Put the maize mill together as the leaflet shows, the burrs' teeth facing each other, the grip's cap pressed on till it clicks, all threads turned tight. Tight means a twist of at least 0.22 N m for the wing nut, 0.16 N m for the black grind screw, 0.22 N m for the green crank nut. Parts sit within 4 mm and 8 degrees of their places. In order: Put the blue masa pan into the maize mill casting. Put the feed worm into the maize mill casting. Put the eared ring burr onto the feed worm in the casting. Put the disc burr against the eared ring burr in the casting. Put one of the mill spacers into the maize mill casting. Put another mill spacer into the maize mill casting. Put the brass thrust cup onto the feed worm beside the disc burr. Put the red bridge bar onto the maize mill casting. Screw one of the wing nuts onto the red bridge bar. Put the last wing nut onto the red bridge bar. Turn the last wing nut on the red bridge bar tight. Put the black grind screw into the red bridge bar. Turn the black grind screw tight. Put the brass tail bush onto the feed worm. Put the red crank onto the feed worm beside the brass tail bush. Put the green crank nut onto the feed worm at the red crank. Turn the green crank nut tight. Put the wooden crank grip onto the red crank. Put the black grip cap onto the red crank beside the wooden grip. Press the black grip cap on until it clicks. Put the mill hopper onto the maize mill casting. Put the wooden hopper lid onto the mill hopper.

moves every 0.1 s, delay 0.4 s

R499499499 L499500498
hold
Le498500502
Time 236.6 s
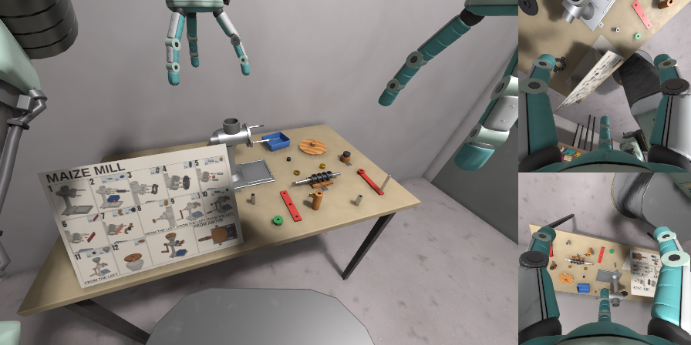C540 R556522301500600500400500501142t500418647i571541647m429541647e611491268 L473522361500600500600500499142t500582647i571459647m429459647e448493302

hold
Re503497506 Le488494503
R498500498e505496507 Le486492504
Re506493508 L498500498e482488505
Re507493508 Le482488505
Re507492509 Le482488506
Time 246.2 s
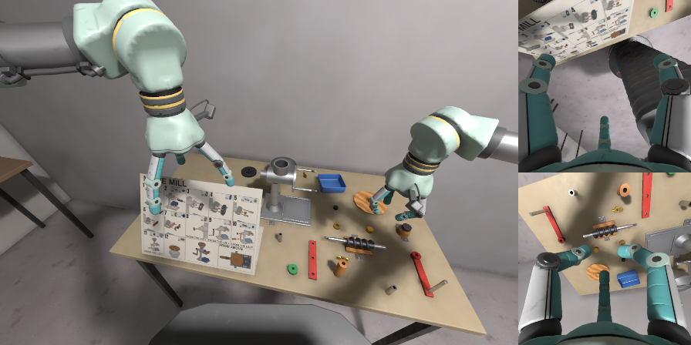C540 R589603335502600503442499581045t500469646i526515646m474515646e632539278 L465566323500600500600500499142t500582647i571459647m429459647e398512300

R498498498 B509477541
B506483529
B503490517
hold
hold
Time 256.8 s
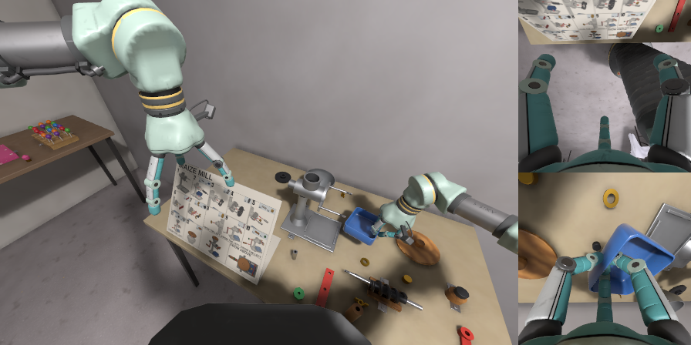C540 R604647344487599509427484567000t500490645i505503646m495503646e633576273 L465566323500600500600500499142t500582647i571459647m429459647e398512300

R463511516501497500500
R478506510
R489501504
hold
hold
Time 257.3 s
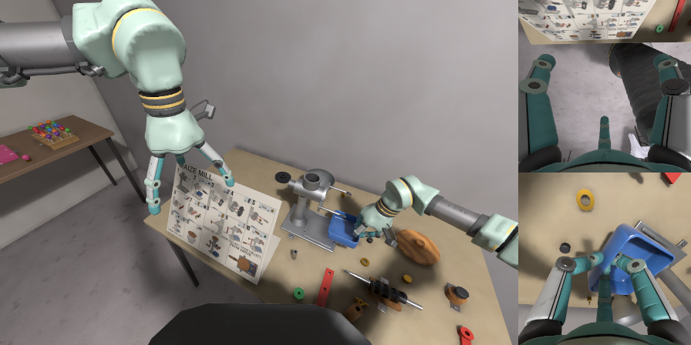C540 R587652347483598509415481549000t500490645i505503646m495503646e629580278 L465566323500600500600500499142t500582647i571459647m429459647e398512300

hold
hold
hold
hold
R500499499
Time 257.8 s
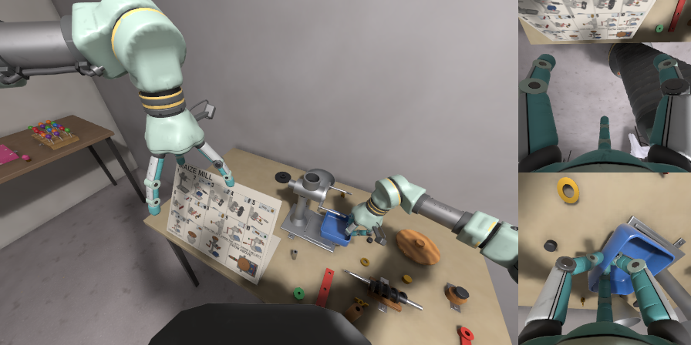C540 R584653349484598509415481549000t500490645i505503646m495503646e625582282 L465566323500600500600500499142t500582647i571459647m429459647e398512300

hold
hold
hold
hold
hold
hold
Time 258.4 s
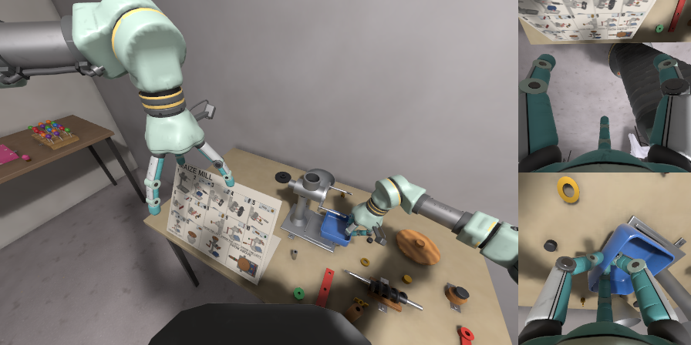C540 R584653349484598509415481549000t500490645i505503646m495503646e625582282 L465566323500600500600500499142t500582647i571459647m429459647e398512300

R492501504501500501500
R484504509502500501500
R476507513502500501500
R474508514502500501500
R478509512502500501500
R484509508
R490506504
hold
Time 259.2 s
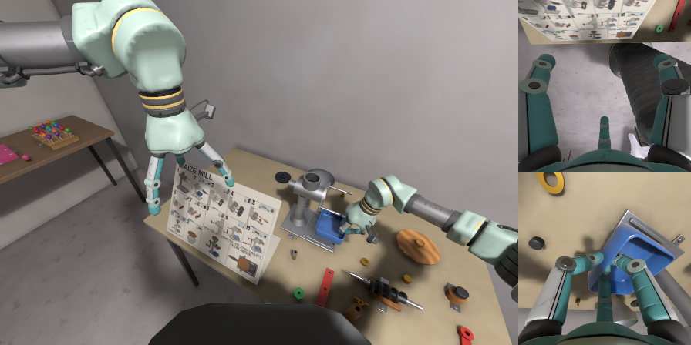C540 R579655352483598511415480548000t500490645i505503646m495503646e623584284 L465566323500600500600500499142t500582647i571459647m429459647e398512300

hold
hold
hold
R500499499
R500501499
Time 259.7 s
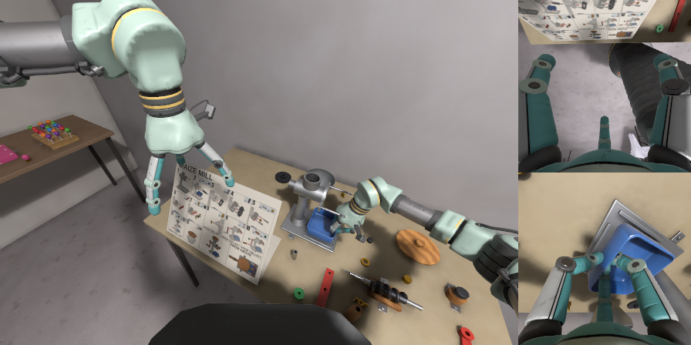C540 R573659355482598512415479548000t500490645i505503646m495503646e618588288 L465566323500600500600500499142t500582647i571459647m429459647e399512299

R500503499
R499505499
R499505499
R499505499
R500504499
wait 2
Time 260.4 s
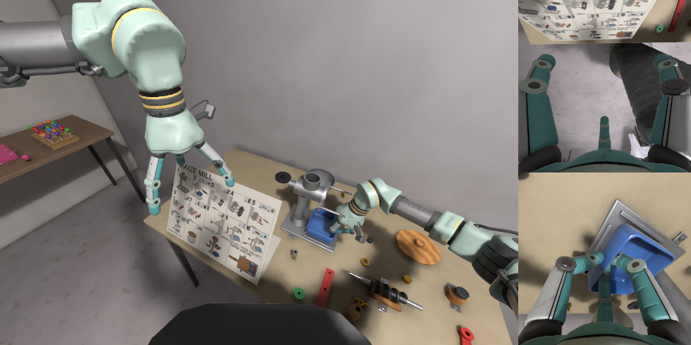C540 R574660356482598512415478548000t500490645i505503646m495503646e618589288 L465566323500600500600500499142t500582647i571459647m429459647e399512300

R500498499
hold
hold
hold
R499498498
hold
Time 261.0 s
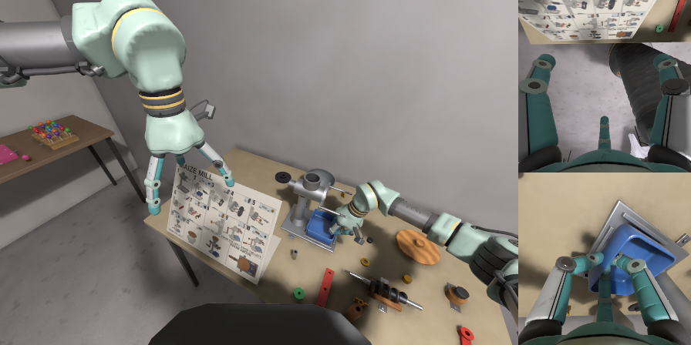C540 R574662356482598512415478548000t500490645i505503646m495503646e617590288 L465566323500600500600500499142t500582647i571459647m429459647e399512300

Rt500518489i476486480m524486480
Rt500511494i486492489m514492489
Rt500498499i502501497m498501497
Rt500492501i511506500m489506500
Rt500490502i511505501
Rt500491502m491505502
Rt500497500m496502501
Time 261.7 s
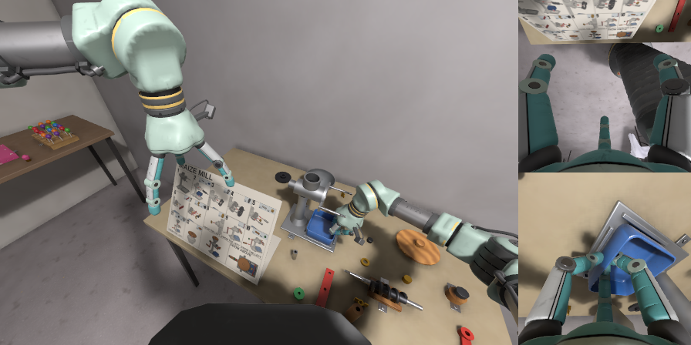C540 R573662355482598512415478548000t500490645i505504646m495504646e617590288 L465566323500600500600500499142t500582647i571459647m429459647e399512300

R500499499
hold
Rt500501500
R500498499
R500497499
R500493498
R500484498
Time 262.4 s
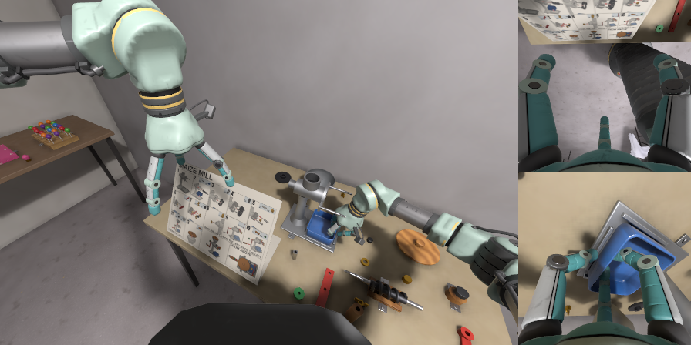C540 R574662356482598512415478548022t500480646i516509647m484509646e618590288 L465566323500600500600500499142t500582647i571459647m429459647e399512300

R503475496
R514469491
R526470484
R539476477
R545483472
R549488471
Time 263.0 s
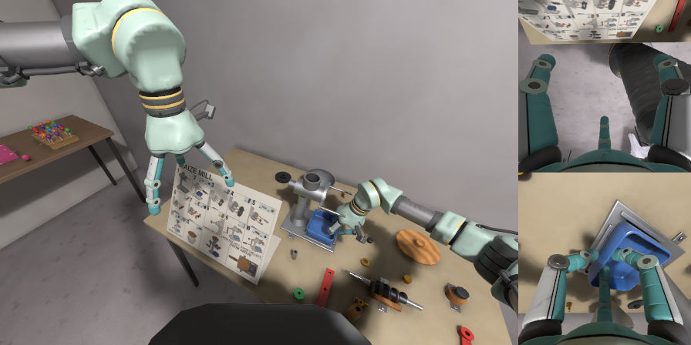C540 R574658355482598512415478548021t500481646i516509647m484509646e619588287 L465566323500600500600500499142t500582647i571459647m429459647e399512299

R546490472
R538492477
R527494483
R514496490
hold
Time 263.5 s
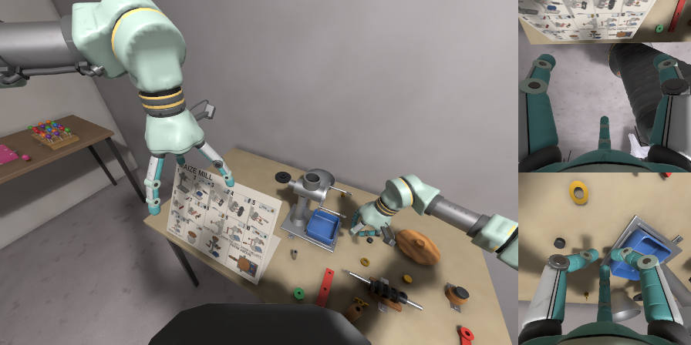C540 R589649347482598512415478548022t500481646i516509647m484509646e630580276 L465566323500600500600500499142t500582647i571459647m429459647e398512300

hold
R499498499
hold
hold
B499496493
